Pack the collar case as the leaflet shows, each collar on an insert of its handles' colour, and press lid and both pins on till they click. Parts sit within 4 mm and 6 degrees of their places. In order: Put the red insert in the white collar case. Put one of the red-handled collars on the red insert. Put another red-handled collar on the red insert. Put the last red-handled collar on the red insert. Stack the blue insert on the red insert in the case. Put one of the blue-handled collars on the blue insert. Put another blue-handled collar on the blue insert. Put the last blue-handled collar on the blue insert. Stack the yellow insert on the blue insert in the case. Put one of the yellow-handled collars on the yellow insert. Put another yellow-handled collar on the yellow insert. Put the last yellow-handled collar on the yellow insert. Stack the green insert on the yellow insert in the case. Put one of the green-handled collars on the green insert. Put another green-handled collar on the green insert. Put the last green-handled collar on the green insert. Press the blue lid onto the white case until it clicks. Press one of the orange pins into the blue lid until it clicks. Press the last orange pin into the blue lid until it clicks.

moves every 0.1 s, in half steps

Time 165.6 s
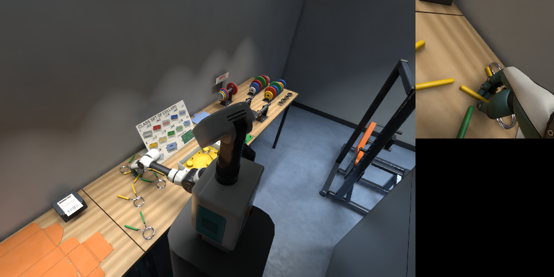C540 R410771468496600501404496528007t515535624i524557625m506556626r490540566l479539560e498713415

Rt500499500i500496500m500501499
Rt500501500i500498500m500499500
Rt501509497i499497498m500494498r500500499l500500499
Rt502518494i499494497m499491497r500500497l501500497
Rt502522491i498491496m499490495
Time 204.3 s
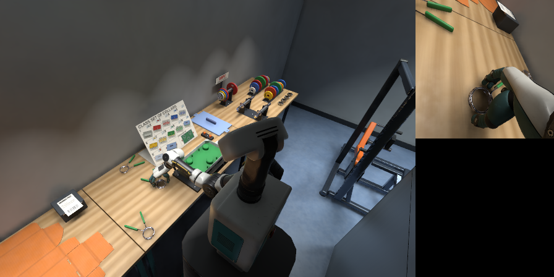C540 R447771454499600499405499470067t515506624i524588626m506588626r490540566l478539560e524711408

R501506498
hold
hold
hold
Rt500512500i500490500m500488500
hold
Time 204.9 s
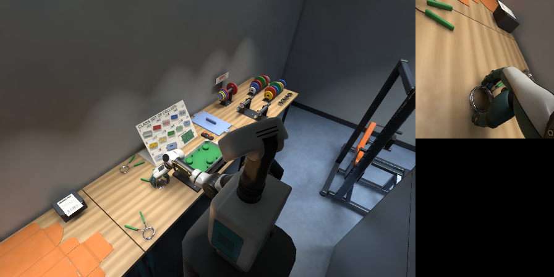C540 R447771454499600500405499470057t515511625i524583626m506583626r490540566l478539560e524711408

Rt500511500i500490500m500488500
Rt501504500i499499500m500498499
Rt501517498i499494499m500493497r500500498l501501498
Rt502529495i499489498m500488496r500500497
R499496497t502531493i499486498m500485496l501501497
Rt502531493i499484498m500483496r500500497
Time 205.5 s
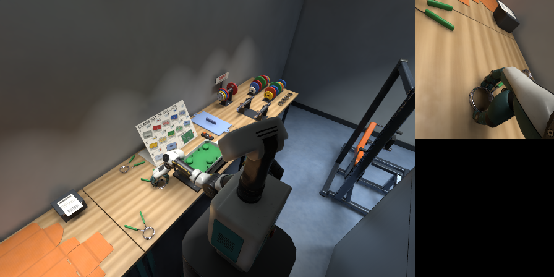C540 R447771454499600500405499470053t515513624i524581625m506581625r490541564l479540558e524711408

Ri498483498r500500497l500500498
Rl500500498
Rr500500497l500500498
hold
R501486498r500501497l500501498
